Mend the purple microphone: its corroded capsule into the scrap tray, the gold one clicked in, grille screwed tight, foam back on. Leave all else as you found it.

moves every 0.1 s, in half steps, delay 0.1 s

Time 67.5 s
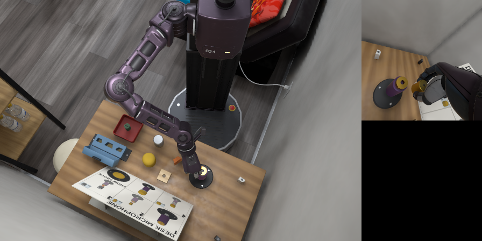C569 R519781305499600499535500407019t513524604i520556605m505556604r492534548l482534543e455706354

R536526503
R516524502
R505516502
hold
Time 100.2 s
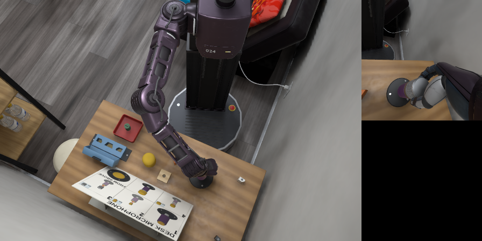C569 R526786306479598493592522532043t511510604i520566606m505566605r491536547l481535543e479704343

R500500504498440501500t501496500i500505500m500506500r500499503l501498502
R500500504498412501500t501497500l500499502
R500500504500392500500t501499500m500502500r500498506l500498505
R500500504500384500500l500500503
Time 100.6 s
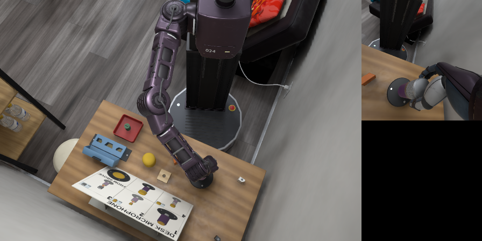C569 R526786306485597483567522571052t512507604i520571606m505572605r491535550l482534545e484707342

R499498503500380500500r500500503
R497498503498380501500r500500502l501500501e553492492
R496498501499380503500l500500501e548476496
R497498499499382503500r500500502l500500501
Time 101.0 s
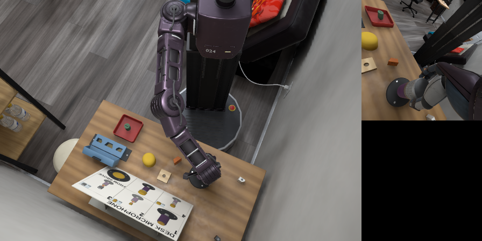C569 R525786306503597478492522597052t512507604i520571606m505572605r491534554l482533548e494708341

R497498499500380500500l500500501e525472497
R497500499500380500500
R497498499498380501500
R499498498498380501500l501500501
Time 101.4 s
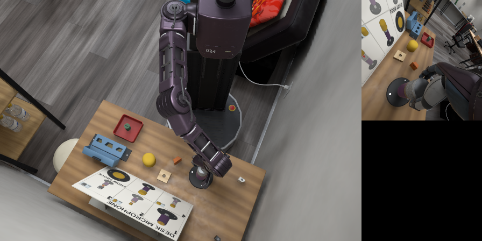C569 R525786306518597487422523558052t512507604i520571606m505572605r491534555l482533549e499703340

R501498497500382500500
R501500497500380500500e472480500
R501498497500382500500l500499501e451496502
R504498499500380500500e436506506
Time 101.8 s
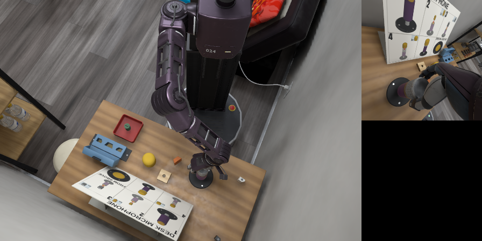C569 R525786305522597505405523480052t512507604i520571606m505572605r491534555l482533550e496697340

R504498499500380500500
R506500498500380500500e435510510
R506498500499382498500
R506500500499382498500
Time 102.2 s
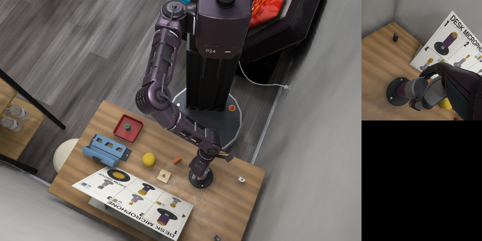C569 R525786305511597520451523416052t512507604i520571606m505572605r491534555l482532550e484698341

R507498502499380498500
R505500502500382500500
R505498502500388500500e461512511
R504498500499428498500
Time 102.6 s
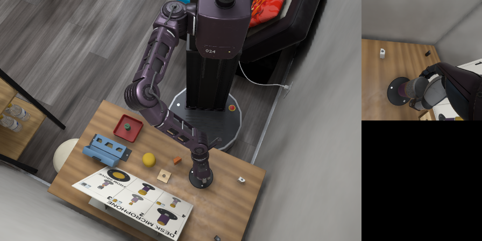C569 R526786305492597522530523408052t512507604i520571606m505572605r491534555l482532550e476696344

hold
hold
R503498501500500500500
hold
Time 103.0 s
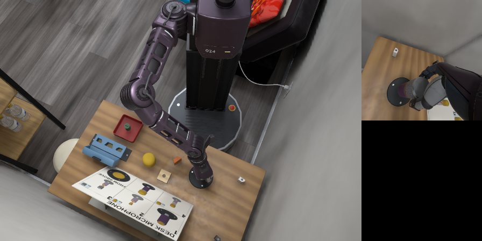C569 R526785305489597519550522416052t512507604i520571606m505572605r491534555l482532550e472698345

hold
R501500502
hold
Rt500506500i500495500m501494500
Rt500512500i500489500m501488500
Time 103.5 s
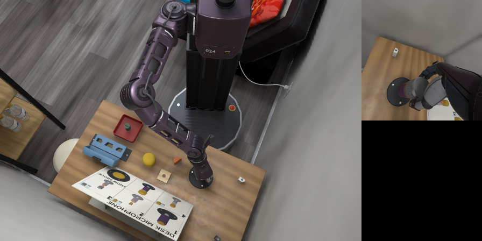C569 R526785305489597519550522416052t512507604i520571606m505572605r491534555l482532550e472698345

R503500503t500502500i500498500m500497500
R503500503500502500500t501510499i500497499m500496499r500500499l500501499
R501500504500506500500t502523495i499491498m499491497r500500497l501500498
R501498504500514500500t503534490i499485497m500485495
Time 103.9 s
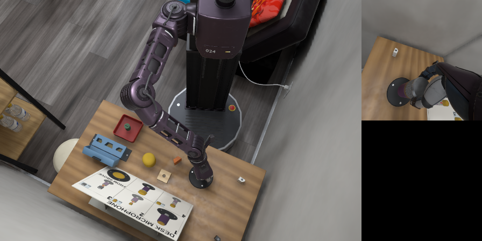C569 R526786305489597519550522416044t512511605i520567606m505567606r491534555l482533550e472698345

R503498501501528502500t503531491l501500498
R503498501501556502500t504532490i498482497m500482495r500500498l501500498
R500498500501582502500r500500498e497540503
R498498501500602500500r500500498l500500498
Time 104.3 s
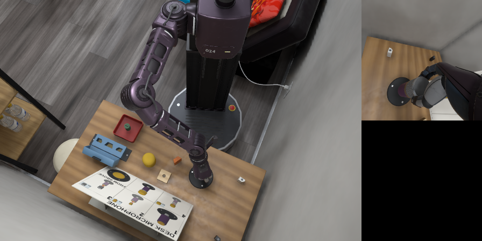C569 R526786305493597521531523408040t512514604i521566605m505566605r491534552l483533548e472699345

R496498501500614500500r500500498l500500498e529524491
R499500503501616502500
R499500503503614501500t503533489m499483495r500500498l500501498e557492482
R498500505503616501500e564480483
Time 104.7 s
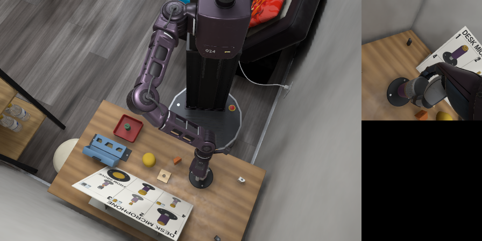C569 R525786305509598520460522411040t513514604i521566605m505566605r492534550l482533545e476706344

R498500505503618501500e569480484
R498500505503618501500r500501498l500501499e567480489
R498498505500616500500e557486493
R498498507500616500500
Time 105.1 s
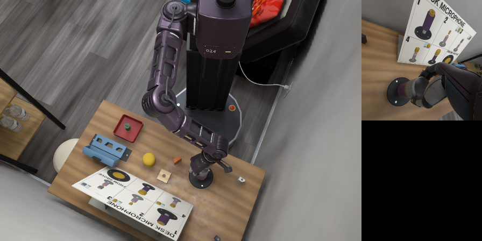C569 R525786306521597507408522468039t513514604i520566605m504565605r492534548l482534544e489702341

R498498507500614500500e528514500
R500500506501614497500e526510501
R501498508501616497500m501484495r500501499l500501499e523504499
R503498507499616498500e513510499
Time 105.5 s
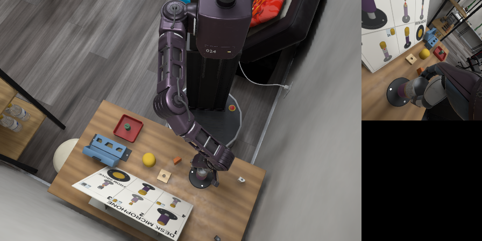C569 R525786306519598490413522544039t513513604i520566605m504565605r492535547l482535543e497703340

R502498506500614500500e499512503
R502498506499614498500
R502498506499610498500
R502498506499588498500
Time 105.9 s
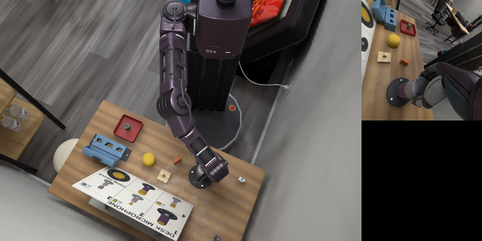C569 R526786306506598479472522593040t512513604i521565605m506565605r492536547l481536542e499706340

R501498504497558499500
R501498504497542499500
R501498504497540499500
R501498504497540499500
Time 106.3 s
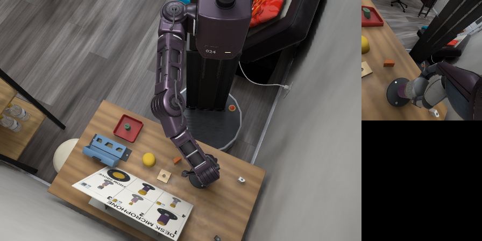C569 R526786306495598479519522596040t511513604i520565605m506565605r492536547l481536542e494707340

R501498504497540499500t507534489
R503498503498538501500
R503498503498540501500
R503498503497540499500
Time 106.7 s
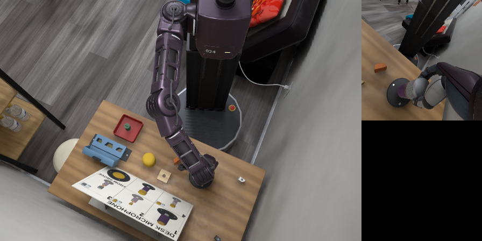C569 R526786306490598481545521587039t509513604i521564605m506565605r492536547l481536542e491706341

R503498503496540500500t511534489e469502503
R505498502496540500500
R505498502496538501500e472508505
R505498502498530501500t513535489
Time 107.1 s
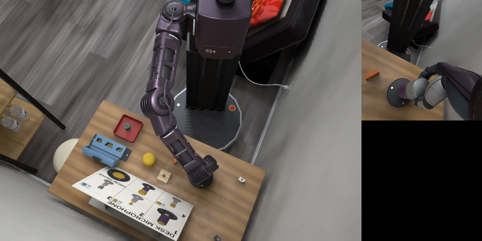C569 R526786306485598485567522571039t508513604i521564605m507566605r492536547l481536542e486706341

R503498503497522499500
R505498502496516500500t516535489m498483495
R503498503496514500500
R503498503496514501500t517535488i496485496
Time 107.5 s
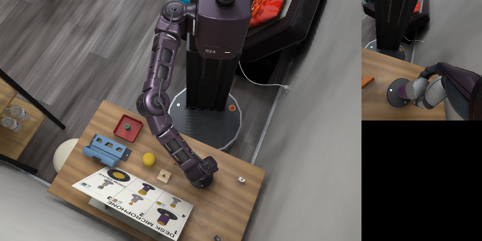C569 R526786306483598488577521560038t506513604i521564605m507565605r492536547l481536542e483707342

R503498503498516501500
R501498504500496500500t519535488m498484495
hold
Rt520535487
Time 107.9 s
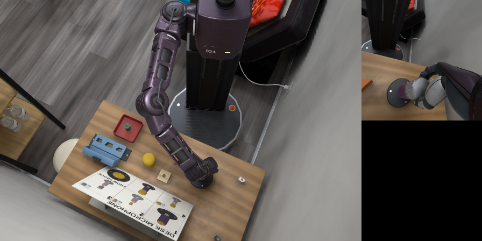C569 R526786306482598489580521556038t506514604i520564605m506565605r492536547l481536542e483707342

hold
hold
R501498504500500500500
hold
hold
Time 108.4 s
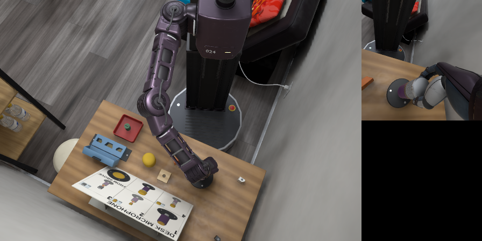C569 R526786306483598489578520560038t508514604i520564605m505564605r492536547l481536542e484708342

hold
Rt512522495i498490498m499491497
R502498506496504500500t502504500i500498500m500498500
R500498506494504500500t500498500i500502500m500502500
Rt501497500i500504500m500504500
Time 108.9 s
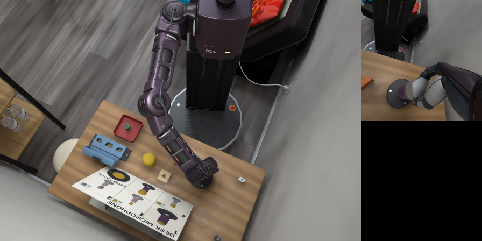C569 R526786306483598489578520559040t508511604i520564605m505565605r492536547l481536542e484708342

Rt503492500i500509500m500508500r500499501l500499501
Rt505482499i500517500m500519500r500499503l501497502
Ri500513500m500514500r500499506l500499503
Rt502492500m500508500r500499505l501498503
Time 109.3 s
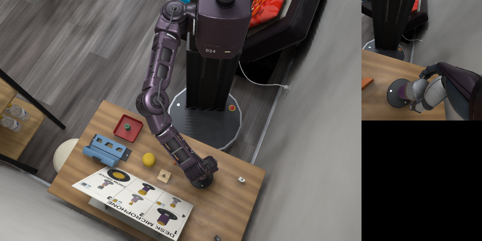C569 R526786306482598488579521558066t511499604i520577606m505578606r492535548l482534544e482707342

Rt501501501l500500505
R503498501r500500502
Rr500500502l500500503
hold
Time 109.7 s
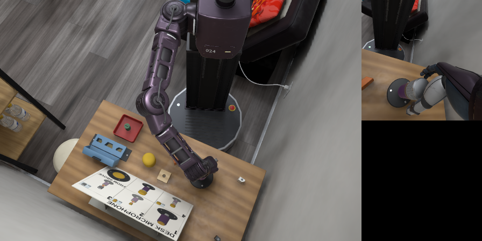C569 R526786306482598488579521558073t512496605i520581605m505582605r492534553l482533549e482707342

Rr500500502
hold
R501490502
R501470504
R501448502500502500500l500500501
R501430502502504499500
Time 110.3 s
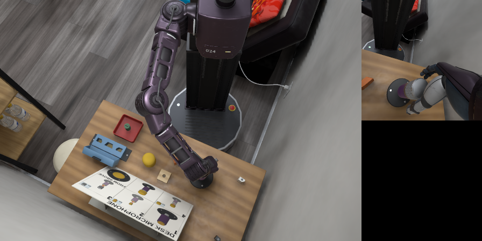C569 R526783306482598488579522558072t513497605i520581605m505582605r492534555l482533549e482705342

R489430504501506497500
R466448511501508497500
R437472520503510497500
R407488526504516494500
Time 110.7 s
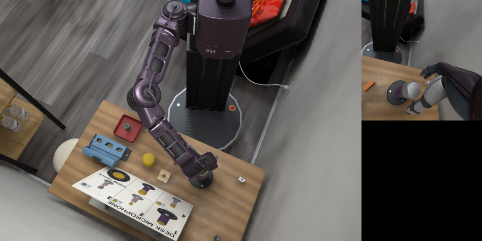C569 R523771307483598488581520555072t513497605i520581605m505582605r492534555l482533550e475697344

R389496529505520491500
R382500533506524489500
R384502533506526489500
R386504532505526490500
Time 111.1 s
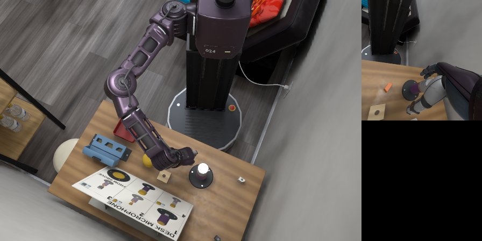C569 R502769312488599493589514544072t513497605i520581605m505582605r492534555l482533550e456696353

R388516531505526490500
R396540530503524490500
R409566525503522490500
R432590518502516493500
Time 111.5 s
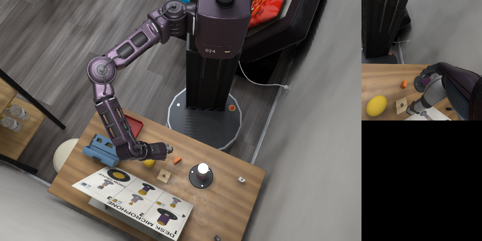C569 R479773319495600498596505528072t513497605i520581605m505582605r492534555l482533550e441700366

R458600512500512496500
R477600507
R487584505
R495564504e523540482
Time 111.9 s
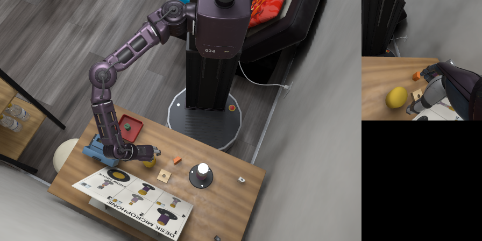C569 R468793321500600499598500519072t513497605i520581605m505582605r492534555l482533550e441712369

R499546503
R503530501
R503518501
R503506501
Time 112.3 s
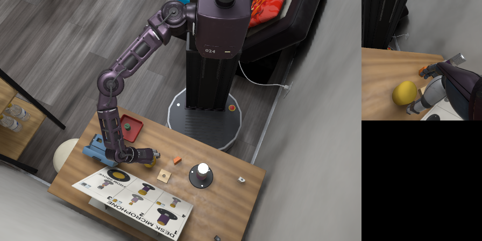C569 R467803322499600499598501519072t513497605i520581605m505582605r492534555l482533550e445718366

hold
hold
R501498502
R501500502
R501512504
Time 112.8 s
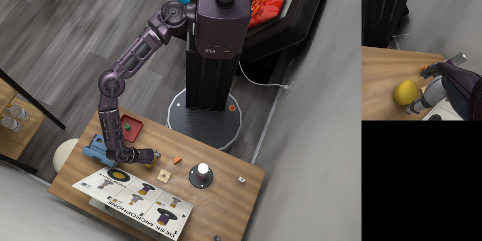C569 R467804322499600499598501519072t513497605i520581605m505582605r492534555l482533550e445719366

R501528508502502499500
R501538508
R500542506
R501536504
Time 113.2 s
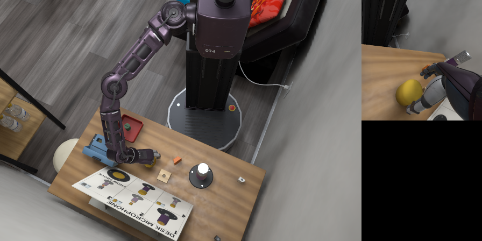C569 R467809323500600500598500518072t513497605i520581605m505582605r492534555l482533550e447723366

R503528501
R503516501
hold
R501500502
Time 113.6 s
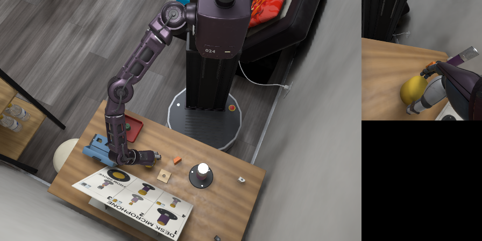C569 R467816323500600500598500518072t513497605i520581605m505582605r492534555l482533550e451728365

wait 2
Rt500508500i500495500m500495500
Rt500510500
Ri500495500m500495500
Rt500502500i500495500m500495500
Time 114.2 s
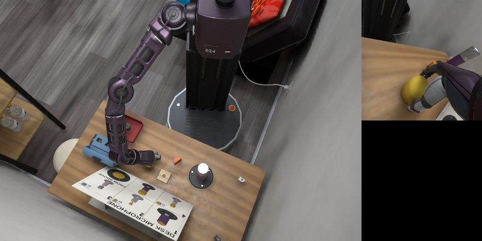C569 R467816323500600500598500518063t513503605i520578605m505578605r492534555l482533550e451728365

Rt500501500i500495500m500495500
Rt500503500i500498500m500498500l501500499
Rt500509499i499497500m500497499r500500498l501500498
Rt500513499i499495500m500496499
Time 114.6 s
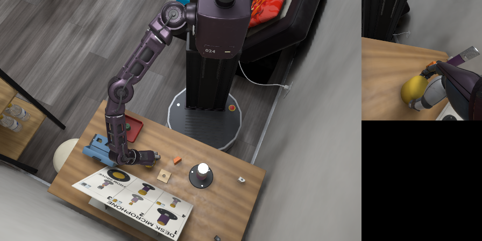C569 R467816323500600500598500518055t513506605i520573605m505573605r492534555l482533550e451728365

Rt501511499r500500497l501500498
R503496501i500493500m500494500l501500498
R502486499t501506500i500494500m500495500r500500498
R500466500t500504500i500496500m500497500r500500498l500500498
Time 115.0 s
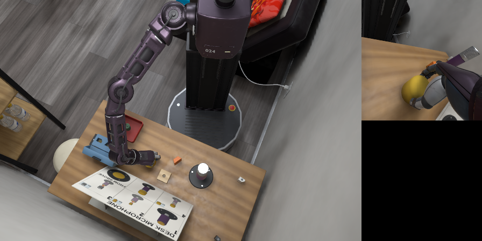C569 R467816323500600500598500518051t513509604i520573605m505573605r492534553l483533548e451728365

R501438502t500503500i500497500m500498500r500500498
R505406502t500502500i500499500m500499500r500501498l500501499
R509384501r499501500l500501500
R514372499t500501500m501500500
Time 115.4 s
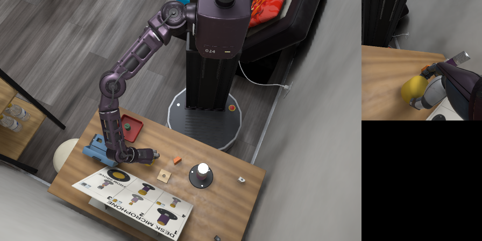C569 R467804322499600499598501518050t513509605i520572605m505572605r492534550l483533546e444719367

R522372496m500501500r500500502l500500502
R536376492502498499500
R555386487t499501500r500500502e497436497
R579406478l500500501e515448479
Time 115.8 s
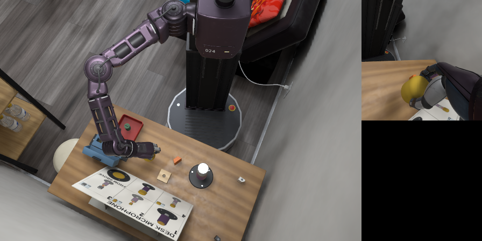C569 R471779321499600499598501518051t513508605i520572605m505572605r492534552l482534547e437703371

R600432471e532462462
R616462467r500500501
R622486465t501500500l500499501
R625498464i500499500
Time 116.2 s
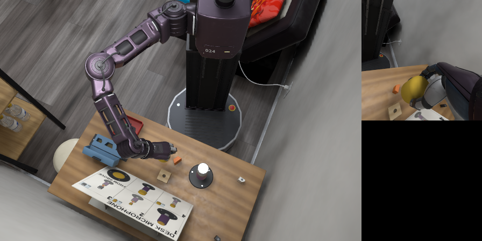C569 R490764316499600500598501519051t512508605i520572605m505573605r492534553l482534548e443695364

R624500466
R619500469
R603504472
R576516481
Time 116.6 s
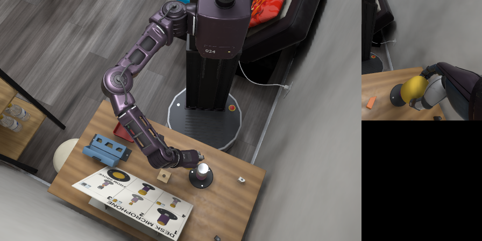C569 R514764309499600500598501519052t513507605i520572605m505573605r492534554l482533549e458695352

R549524489
R524528495r500500501
R508526499
R501520502
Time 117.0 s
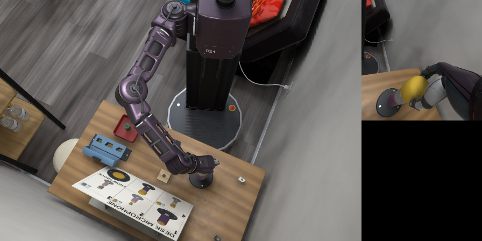C569 R525768305499600500598501519052t513507604i520572605m505573605r492534554l482533549e467699347

R501512504
R503506501
hold
hold
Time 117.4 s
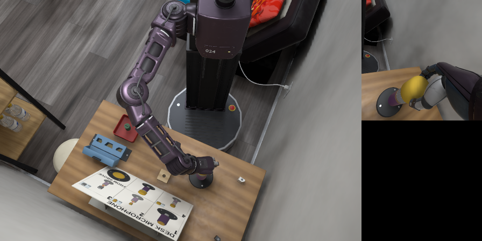C569 R525771305500600500598500519052t513507604i520572605m505573605r492534555l482533549e468701347

hold
Ri499500500
R501500504i500499500
R501502504t500498500i500502500m500502500
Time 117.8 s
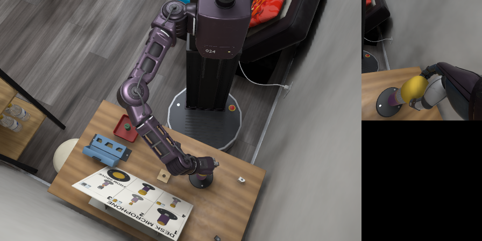C569 R525772305500600500598500519052t513507604i520572605m505573605r492534555l482533549e468701347

R503504501
R503508501m500501500
R503512501
R503514503m500499500l500500501
